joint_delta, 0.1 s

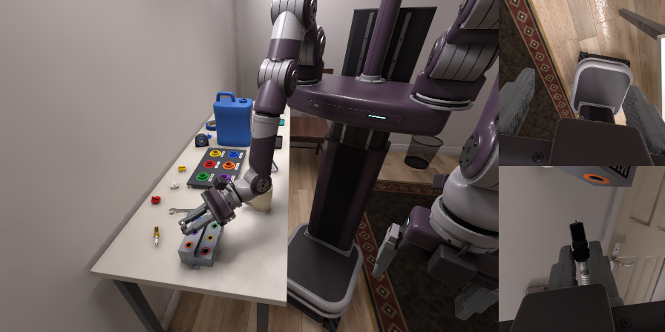R joints -7 56 82 24 39 -57 143, 577 -245 135, 84 -43 -32, 29 87 -40, 17. L joints 4 49 3 93 0 34 -4, 510 222 249, 0 0 -100, 0 -100 0, 94. Torso joints 842. Base. Camera 796 121 589, -67 -49 -56, -58 82 -2

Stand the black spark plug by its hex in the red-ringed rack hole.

R433561474454614461617483 L500500500500501500499500 B500500500
